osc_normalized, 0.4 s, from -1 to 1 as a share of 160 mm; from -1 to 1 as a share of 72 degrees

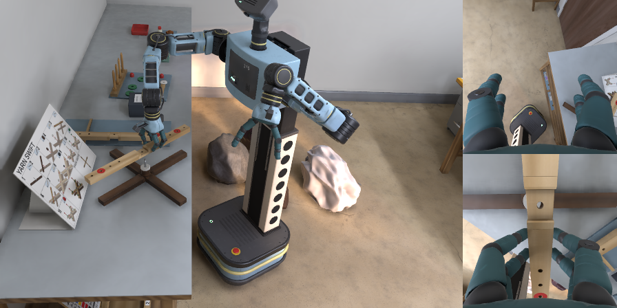R 494 -54 134, 1 0 -100, 26 -97 0, 28, tips 19 -21 130, 19 23 131, -19 23 131, -19 -22 131. L 402 471 436, 42 24 -88, 73 -67 16, 112, tips 19 66 131, 19 -66 131, -19 -66 131, -19 66 131. Base. Camera 1076 1237 1196, -48 -63 -61, -83 56 7

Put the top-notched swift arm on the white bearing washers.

[-0.004, 0.044, -0.086, 0.000, -0.003, 0.002, 0.75, 0.000, 0.000, 0.000, 0.000, 0.000, 0.000, 0.000, 0.000, 0.000, 0.000, 0.000, 0.000, 0.000, 0.001, 0.000, 0.000, 0.000, 0.000, -1.00, 0.000, 0.000, 0.000, 0.000, 0.000, 0.000, 0.000, 0.000, 0.000, 0.000, 0.000, 0.000, 0.000, 0.000, 0.000]
